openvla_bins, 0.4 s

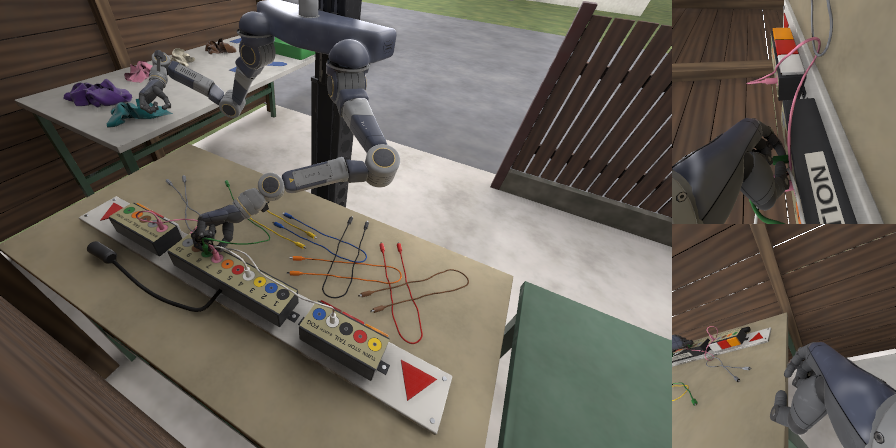R -671 -429 1190, 54 84 0, -71 46 -53, 11, tips 18 28 107, 18 66 108, 6 44 74, -9 40 66, -21 39 59. L -330 75 792, -25 95 -17, 97 25 3, 0, tips 12 -38 104, 18 -59 110, 7 -45 63, -10 -43 56, -22 -42 51. Base. Camera 1482, 6 -72 -70

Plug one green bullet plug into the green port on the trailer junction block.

128 128 128 128 128 128 31 128 128 128 128 128 128 128 128 128 128 128 128 128 128 128 128 123 122 128 128 128 1 128 128 128 128 128 128 128 128 128 128 128 128 128 128 128 128 128 128
